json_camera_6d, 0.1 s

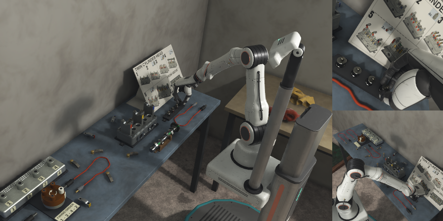R 90 -57 2239, -8 80 59, -84 -37 39, 13, tips 22 49 176, 33 83 177, 8 83 177, -14 57 90, -30 56 81. Base. Camera 2146, 9 -80 -59
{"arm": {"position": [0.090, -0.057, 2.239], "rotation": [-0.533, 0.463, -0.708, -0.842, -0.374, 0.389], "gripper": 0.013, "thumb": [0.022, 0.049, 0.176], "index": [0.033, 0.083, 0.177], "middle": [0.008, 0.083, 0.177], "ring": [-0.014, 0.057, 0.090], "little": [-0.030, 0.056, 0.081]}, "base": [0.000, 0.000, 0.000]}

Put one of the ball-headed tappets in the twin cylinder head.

{"arm": {"position": [0.090, -0.078, 2.215], "rotation": [-0.547, 0.456, -0.702, -0.833, -0.381, 0.402], "gripper": 0.000, "thumb": [0.023, 0.057, 0.174], "index": [0.033, 0.079, 0.176], "middle": [0.008, 0.078, 0.175], "ring": [-0.014, 0.057, 0.086], "little": [-0.029, 0.057, 0.077]}, "base": [0.000, 0.000, 0.000]}
